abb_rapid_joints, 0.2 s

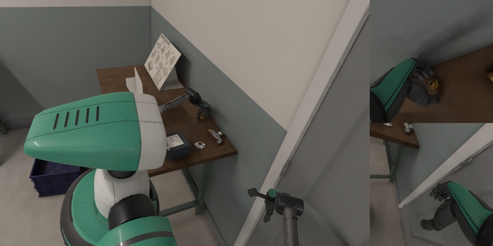R joints 101 52 -99 104 90 -49 4, 523 -111 993, -1 -1 -100, 67 74 -2, 65, tips 15 6 124, 21 87 125, 4 87 125, -12 87 121, -27 86 110. L joints 42 51 -10 58 46 -62 2, 580 588 900, 0 -1 -100, -94 -34 0, 53, tips 15 -13 124, 21 -81 125, 4 -81 126, -13 -82 121, -27 -84 109. Torso joints 278. Base. Camera 8 -431 1771, 32 71 -63, 94 -34 8
T_ROB_R: MoveAbsJ [101.4,51.9,-98.9,103.6,90.0,-49.2,4.3], vmax, fine, tool0;
T_ROB_R: g_MoveTo 65.3;
T_ROB_R: Set_thumb [14.6,6.3,124.4];
T_ROB_R: Set_index [20.8,86.7,125.3];
T_ROB_R: Set_middle [3.6,86.7,125.2];
T_ROB_R: Set_ring [-12.2,87.1,121.5];
T_ROB_R: Set_little [-26.9,85.8,110.1];
T_ROB_L: MoveAbsJ [42.3,50.9,-10.3,58.3,45.9,-61.6,1.5], vmax, fine, tool0;
T_ROB_L: g_MoveTo 53.2;
T_ROB_L: Set_thumb [15.0,-12.6,124.1];
T_ROB_L: Set_index [20.9,-80.7,125.4];
T_ROB_L: Set_middle [3.8,-81.0,125.5];
T_ROB_L: Set_ring [-12.7,-81.5,121.4];
T_ROB_L: Set_little [-27.2,-83.9,109.3];
Set_torso [278.3];
Set_base [0.0,0.0,0.0];

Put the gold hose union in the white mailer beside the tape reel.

T_ROB_R: g_MoveTo 65.6;
T_ROB_R: Set_thumb [14.7,5.5,124.4];
T_ROB_R: Set_index [20.8,86.9,125.3];
T_ROB_R: Set_middle [3.7,87.2,125.2];
T_ROB_R: Set_ring [-12.1,87.2,121.5];
T_ROB_R: Set_little [-27.8,89.9,108.5];
T_ROB_L: MoveAbsJ [42.1,50.6,-10.3,57.7,45.8,-60.8,1.3], vmax, fine, tool0;
T_ROB_L: g_MoveTo 53.3;
T_ROB_L: Set_thumb [15.3,-12.8,124.6];
T_ROB_L: Set_index [20.9,-80.7,125.0];
T_ROB_L: Set_middle [3.8,-81.1,125.6];
T_ROB_L: Set_ring [-12.7,-81.4,121.4];
T_ROB_L: Set_little [-27.2,-83.7,109.4];
